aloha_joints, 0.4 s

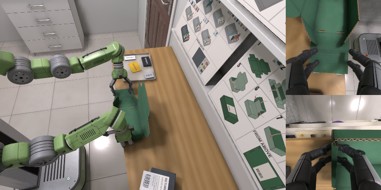R joints -9 11 43 59 45 -129 -35, 606 -117 25, 18 1 -98, 0 100 1, 3, tips 19 -9 143, 18 10 143, -18 9 143, -18 -10 143. L joints 13 26 39 34 82 -132 42, 615 188 34, 0 -55 -84, -100 0 0, 80, tips 18 48 147, 18 -49 146, -18 -47 147, -18 48 147. Torso joints 598. Base. Camera 585 -443 862, 15 57 -81, 98 -20 4
[0.234, 0.449, 0.684, 0.595, 1.432, -2.310, 0.734, 0.64, 0.018, 0.048, 0.147, 0.018, -0.049, 0.146, -0.018, -0.047, 0.147, -0.018, 0.048, 0.147, -0.160, 0.193, 0.747, 1.031, 0.786, -2.245, -0.607, 0.03, 0.019, -0.009, 0.143, 0.018, 0.010, 0.143, -0.018, 0.009, 0.143, -0.018, -0.010, 0.143, 0.598, 0.000, 0.000, 0.000]

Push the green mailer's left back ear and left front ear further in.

[0.231, 0.461, 0.670, 0.593, 1.421, -2.299, 0.725, 0.78, 0.018, 0.060, 0.147, 0.018, -0.060, 0.146, -0.018, -0.059, 0.147, -0.018, 0.060, 0.147, -0.161, 0.192, 0.746, 1.032, 0.784, -2.245, -0.608, 0.00, 0.019, 0.006, 0.135, 0.018, -0.016, 0.129, -0.018, -0.015, 0.131, -0.018, 0.024, 0.118, 0.598, 0.000, 0.000, 0.000]
